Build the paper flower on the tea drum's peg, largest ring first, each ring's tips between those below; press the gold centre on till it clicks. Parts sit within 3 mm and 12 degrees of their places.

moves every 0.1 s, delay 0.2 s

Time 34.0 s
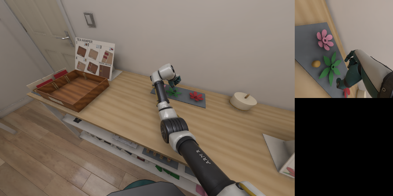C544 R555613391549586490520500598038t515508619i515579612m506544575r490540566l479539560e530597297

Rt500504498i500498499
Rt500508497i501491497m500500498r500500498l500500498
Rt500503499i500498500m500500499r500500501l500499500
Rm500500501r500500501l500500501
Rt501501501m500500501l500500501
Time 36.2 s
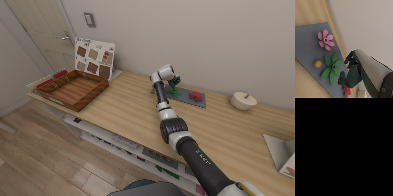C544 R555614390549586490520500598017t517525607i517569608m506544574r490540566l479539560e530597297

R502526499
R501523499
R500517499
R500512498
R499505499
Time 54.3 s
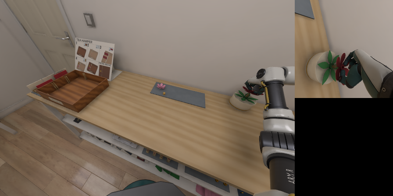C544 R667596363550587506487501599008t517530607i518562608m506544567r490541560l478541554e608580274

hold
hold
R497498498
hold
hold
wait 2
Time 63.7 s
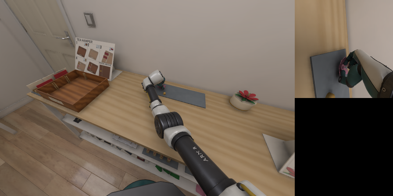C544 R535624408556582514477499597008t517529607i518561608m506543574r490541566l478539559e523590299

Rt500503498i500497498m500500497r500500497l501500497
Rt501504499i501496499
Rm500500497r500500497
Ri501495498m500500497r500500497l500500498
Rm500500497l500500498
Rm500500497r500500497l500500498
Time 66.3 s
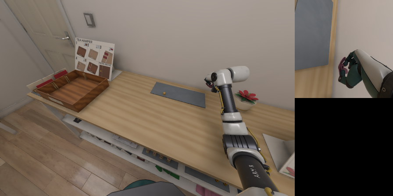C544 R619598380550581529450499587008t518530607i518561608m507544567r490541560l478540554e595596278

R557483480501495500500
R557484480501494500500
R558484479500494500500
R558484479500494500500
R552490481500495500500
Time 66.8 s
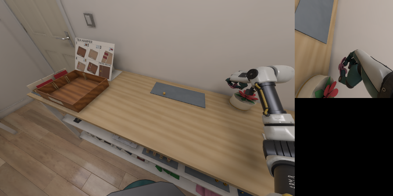C544 R647592371547581534443499582008t517530606i518561608m507544568r490541561l479540555e612580267

R544501484501496500500
R530511488500497500500
R515516492
R504514496
hold
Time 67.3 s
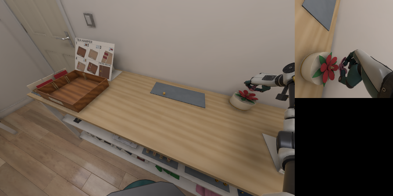C544 R666593365544582537437499578008t517530606i518562608m507544568r490541561l479540555e612573270

hold
hold
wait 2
R497498497
R496498497
hold
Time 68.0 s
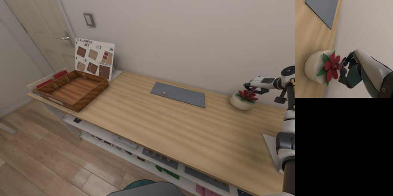C544 R666596365545581537438499578008t517530606i518562608m507544568r490541561l479540555e613574269

hold
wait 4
R499499498502500500500
R499500497503500499500
R499500497503500498500
R499499497503500498500
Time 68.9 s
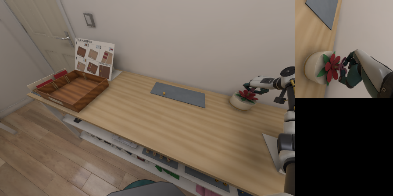C544 R666596364545581537437499578008t517530606i518562608m507544568r490541561l479540555e613574268

R499499498504500499500
R499500498
R499502497502500499500
R499505497
R498508497
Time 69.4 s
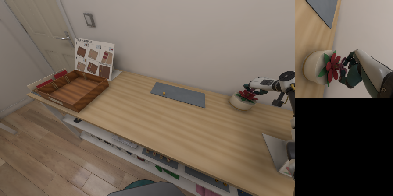C544 R666597365547578541438496578008t517530606i518562608m507544568r490541561l479540555e616574262

R498508498
R498509498
R499508498
R499505498
hold
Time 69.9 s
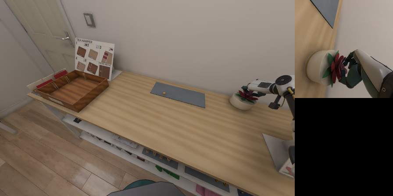C544 R666602364547578542437496578008t517530606i518562608m507544568r490541561l479540555e617575260

Rt500501500i501496498
hold
hold
R498499498i500498499
R498498498t500500499i500500501
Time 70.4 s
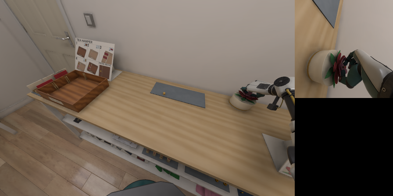C544 R666602365547578542437496578008t517530606i518561608m507544568r490541561l479540555e617575261

R498497498t500497500i500502500
R498496498t500495500i500505500
R498495498t500493500i499509499m500500502r500500501l500500501
Rt500494501i499507500m500499504r500500502l500499502
Rt500499500i499503499m500499504l500498503
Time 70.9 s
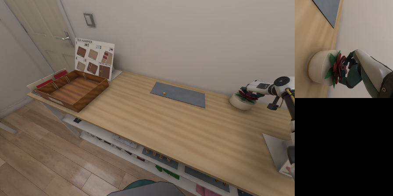C544 R666602364547578542437496578013t517527606i518565608m507544568r490541561l479540555e617575260

Rm500500504r500500502
Ri500499500r500500502l500500502
R497490498500499500500r500500502
R493476498500498500500l501500501
R481467501500496500500r500499501l501500501
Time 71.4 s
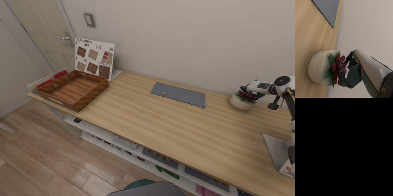C544 R666602365547578542437496578018t517524606i517569608m507544574r490541564l478539558e617575261

R464470504500492500500r500499501
R450482506499489500500
R443496507499487501500
R439505509499486501500r500500501
R438509510499486501500
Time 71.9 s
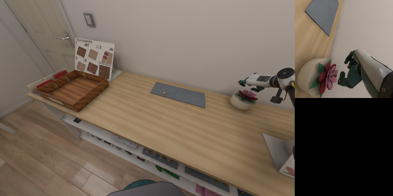C544 R655591367543578546430496572017t517525606i517569608m507544574r490540565l479539559e618573260

R438510510499486500500
R438510509499486500500
R439510509499486500500
R438509509499486501500
R439509510499486501500
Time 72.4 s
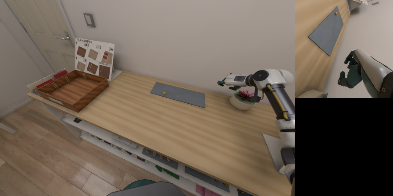C544 R623596373530579553415498552017t517525606i517569608m507544574r490540566l479539559e613582263

R438510510499485500500
R439510510499485500500
R439509509499486500500
R439509509499486500500
R439510510499486499500
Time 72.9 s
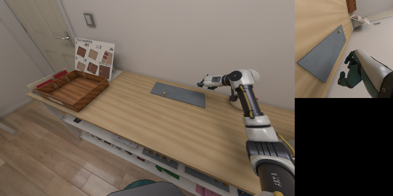C544 R596601378518580557406498533017t517525606i517569608m507544574r490540566l479539559e602593272

R440510510499486499500
R439510510499486500500
R439509509499486500500
R439510509499486500500
R443509509499487499500
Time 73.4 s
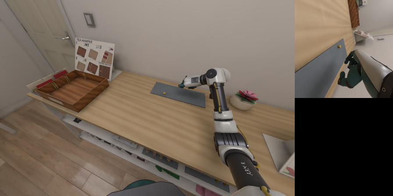C544 R567607383505581558401499510017t517525606i517569608m507544574r490540566l479539559e582601285

R448508508500488499500
R458505506500491499500
R469504504500493500500
R481501502500496500500
R491500500500498500500
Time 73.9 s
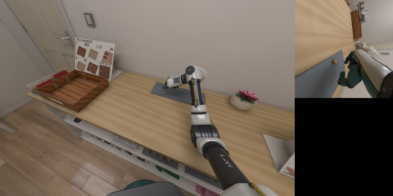C544 R541612388494582557401500489017t517525606i517569608m507544574r490540566l479539559e561602293

hold
hold
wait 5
R500498499
R501498500
hold
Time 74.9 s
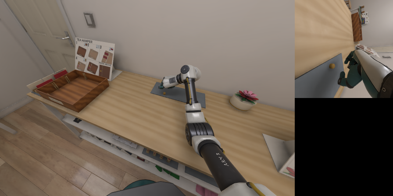C544 R536613389491582557401500485017t517525606i517569608m507544574r490540566l479539559e557601295

hold
hold
R499509499
R498519499
R498526499
R498523499
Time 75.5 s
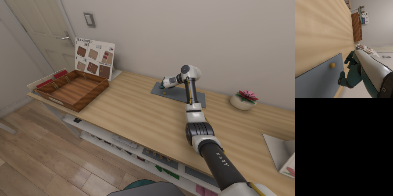C544 R536614389492582557401500485017t517525606i517569608m507544574r490540566l479539559e558601295

R499518499
R499512498
R499505498
hold
R499498499
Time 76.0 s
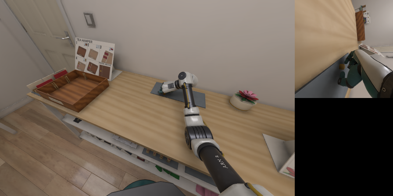C544 R536625389492582557401500486017t517525606i517569608m507544574r490540566l479539559e557605292

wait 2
Rt501505500i501495500
hold
Ri501495500
Ri500495500
Rt500501500i500495500
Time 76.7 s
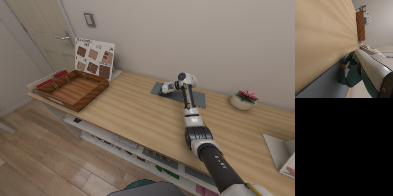C544 R536625389492582557401500486011t517529606i518565608m507544574r490540566l479539559e557605292

Rt500502500i501495500
Rt500499500i500499499
Rt500503498i500497497m500500499r500500498l500500499
Rt501506497i501494496m500500497r500500497l500500497
Rt500507497r500500497l501500497
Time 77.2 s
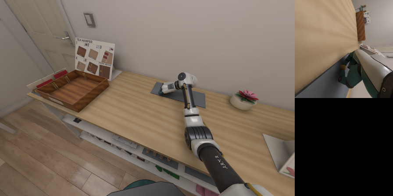C544 R536625389491582557401500486008t518529606i518561608m507544574r490540566l479539559e557605292

Rt500507498i501492497m500500497r500500497
Rm500500497r500500497l501501497
Rm500500497r500500497
Rt501506497m500500497r500500497l500500498
Rm500500497r500501497l500500498
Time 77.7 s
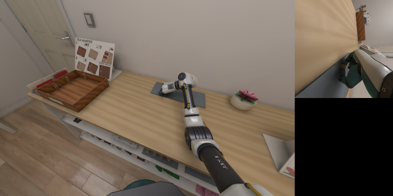C544 R536625389491582557401500486005t518532606i518560608m507544569r490540561l479540555e557605292

R500496499
R503488498500501500500m500500497r500501498l500501498
R510479497500502500500
R525475494500506500500m500501498r500501498l500501499
R540477492500510500500
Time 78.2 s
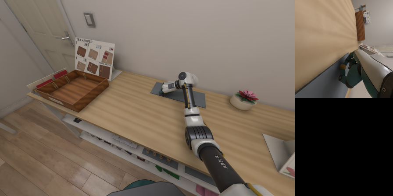C544 R537622389492582557401500487005t518532606i518560608m507544564r490541557l479540552e558604292

R551481489500512500500
R556483489500513500500m500500499r499501499l500501499
R557485488500513500500
R556485488500513500500
R556484489500513500500
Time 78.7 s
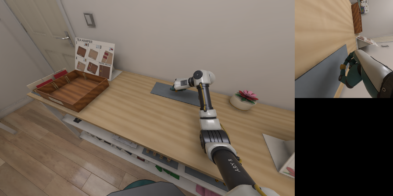C544 R558614385502582557400500503006t518532606i518560608m507545563r490542556l478542551e572604288

R556484489500514500500
R556485489500514500500
R556485488501513499500
R557485488500513499500
R557484488500513500500
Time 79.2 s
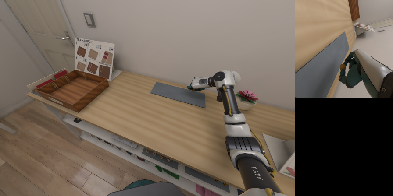C544 R589607379516582555404500528006t518532606i518560608m507545562r490543556l478542551e596597276

R556484489500514500500
R557484489500514500500
R557485488500514499500
R557484488501513499500
R556485488501513499500
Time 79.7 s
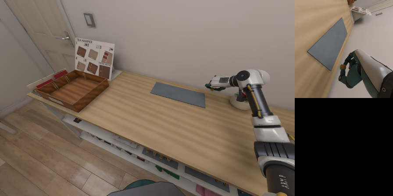C544 R614601375526582551411500546006t518532606i518560608m507545562r490543556l478542551e607588269

R556484488500514500500
R556484488500514500500
R557484488500514500500
R556484488500513499500
R554486488500513499500
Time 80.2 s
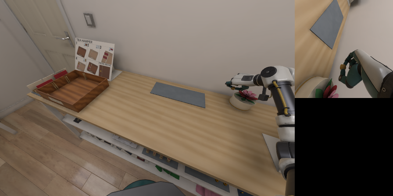C544 R642594369537582544424500565006t518532606i518560608m507545562r490543556l478542551e614578264

R545497490500511499500
R534509492500509500500
R520516495
R509516497500503499500
R501510498
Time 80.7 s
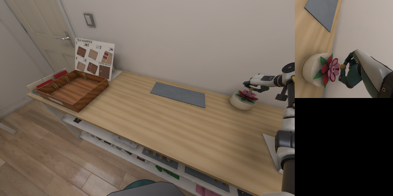C544 R666595365544582536437499578006t518532606i518560608m507545562r490543556l478542551e612573271

hold
hold
hold
hold
hold
hold
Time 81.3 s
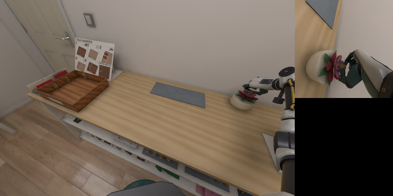C544 R666598365545582535438500579006t518532606i518560608m507545562r490543556l478542551e612574270

R497497497
R496497497
hold
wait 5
R499499497501500500500
R500501497501500501500
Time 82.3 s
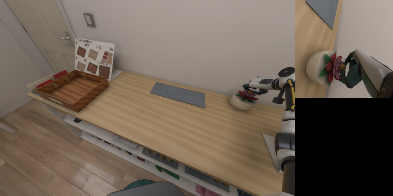C544 R666597365545582535438500579006t518532606i518560608m507545562r490543556l478542551e612574269

R500503497
R499504498
R498505498
R498505498
hold
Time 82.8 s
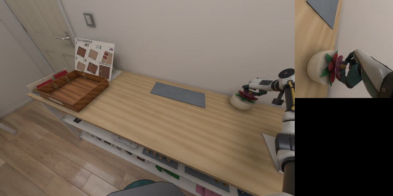C544 R666599364544582536438499579006t518532606i518560608m507545562r490543556l478542551e613575269

hold
R498499498
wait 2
R498502498t499508496i502489495
R498504498i502488494
R498506498t500508496
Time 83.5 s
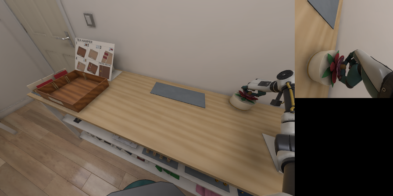C544 R666601365544582536438499579006t518532606i518560608m507545562r490543556l478542551e613575269

R499508498
R499508498
hold
hold
R499503498
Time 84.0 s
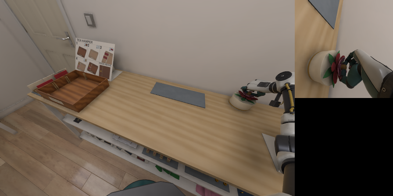C544 R667602365545582537438499579005t516533605i518561608m507545562r490543556l478542551e613576269

R499500498
R499497499
R499494498
hold
hold
hold
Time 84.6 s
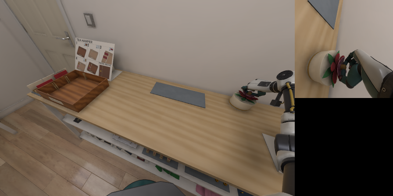C544 R666601364544582536438499579005t517532606i518560608m507545562r490543556l478542551e613575269

hold
R498496498
hold
Rt501509495
hold
hold
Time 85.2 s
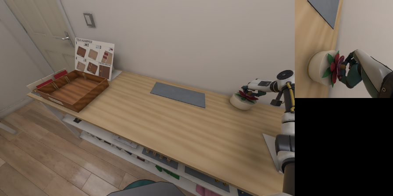C544 R666601364544582536438499579005t518532606i518560608m507545562r490543556l478542551e613575268

Rt500505498i501494498
Rt499500500i500499500
Rt500498500i500502499
Rt500496500i500504499
Rt499493500i499508499m500499503r500499502l500499501
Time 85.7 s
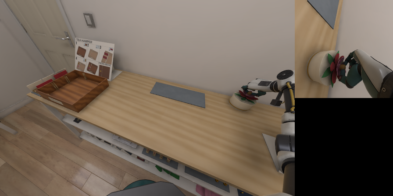C544 R666600365544582536438499578008t518531607i518562609m507545562r490543556l478542551e613575268

Rt499493501m500499507r500498506l501498505
Rt499497500m500498507r500499504l500499504
Rt500500499i500501500m500500506r500499503l501498504
Rm500500505r500499505l501499504
Rl501499504
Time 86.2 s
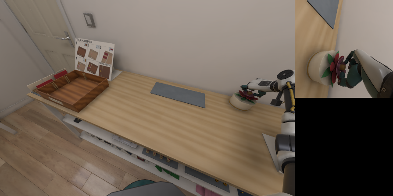C544 R666600364544582536438499579017t517524607i517569608m507543570r490541560l478540555e613575268

Rr500501503
Rr500500502
Rr500500501l500500501
R499496497
R499483496500501499500m499500501
R499470495499503498500
R499464492497508497500
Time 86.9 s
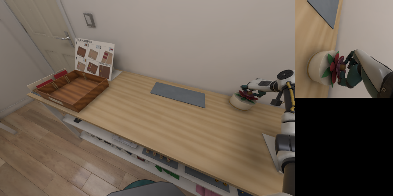C544 R666600364544582536438499579017t517525606i517569608m507543574r490540566l479539560e613575268

R499470488494513495500
R500480486493516494500
R501489485492517494500
R501495485492518494500
R501498485492518494500
